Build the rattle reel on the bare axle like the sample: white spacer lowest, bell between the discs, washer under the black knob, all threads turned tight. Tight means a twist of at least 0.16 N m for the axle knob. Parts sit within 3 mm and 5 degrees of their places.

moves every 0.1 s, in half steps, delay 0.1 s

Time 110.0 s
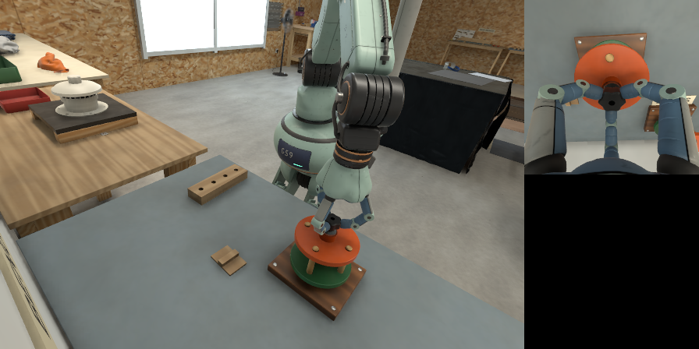C533 R542588349500600500518500402027t500479631i519510631m481510631e542480423

R498502499500608500500t500508496i487494493m511493494
R498502499500610500500t500509495i487494492m512493493
R498502499502612501500
R496502498502610501500
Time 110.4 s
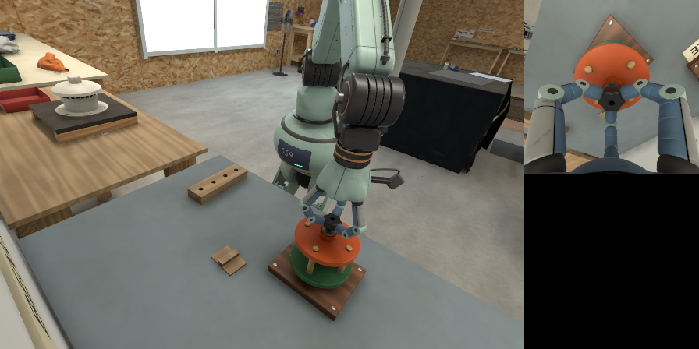C533 R542588349500600500440500420027t500479631i519510631m481510631e542480423

R498502499500610500500
R498502499500608500500
R498502499500608500500
R498502499499610502500
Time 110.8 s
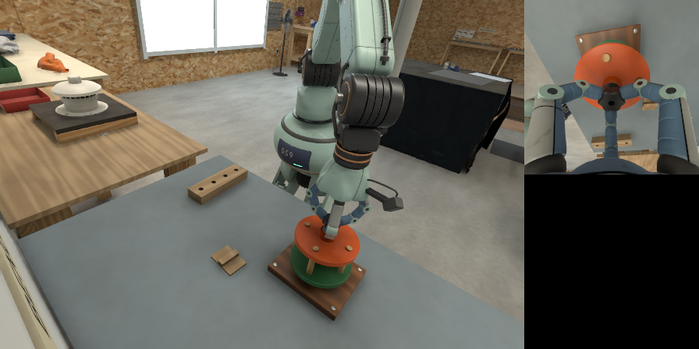C533 R542588349500600500400500502027t500479631i519510631m481510631e542481423

R498502499501608503500
R498502499502608501500
R498502499500610500500
R498502499500610500500
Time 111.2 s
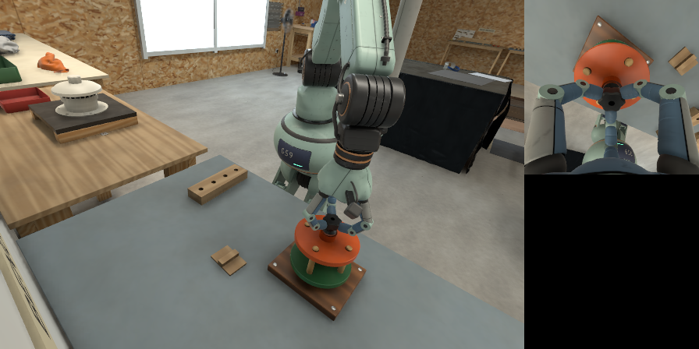C533 R542588349500600500426500567027t500479631i519510631m481510631e542481422

R498502499500604500500t500507497i490495495m509495495
R498502499502566501500t500502499i497498499m503498499
R498502499502528501500t500499500i501500500m499500500
Rt500497500i503502500m498501500
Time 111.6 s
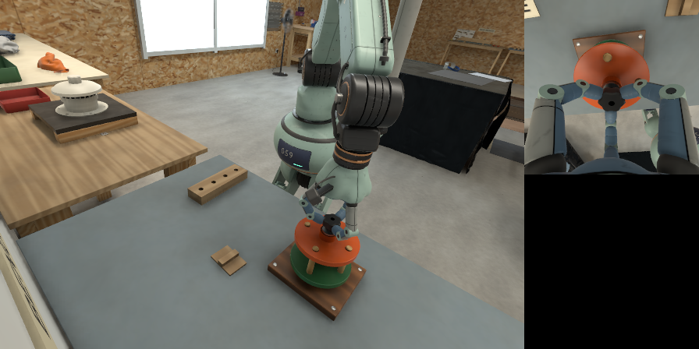C533 R542588349500600500479500598028t500479631i519510631m480510631e542481422

Rt500495500i504502500m497502500
Ri503502500
R500500500m498501500
R500500500500492500500i501501500
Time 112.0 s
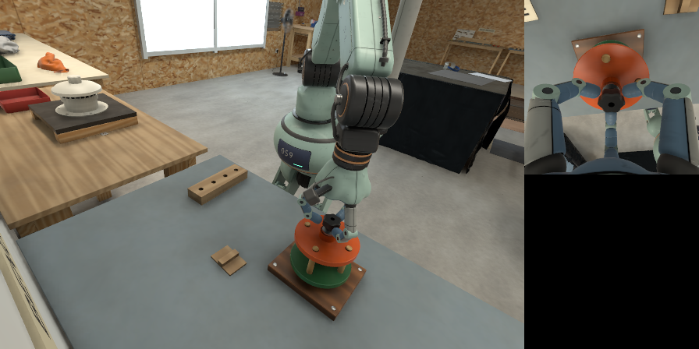C533 R542589349500600501480500598036t500474631i522512631m477512631e542481422

R500500500498456499500t500499501i501501501m499501501
R500500500498416499500i502501501
R500498500500398500500t500499501m499502501
R502500501500394500500t500499501i501501501
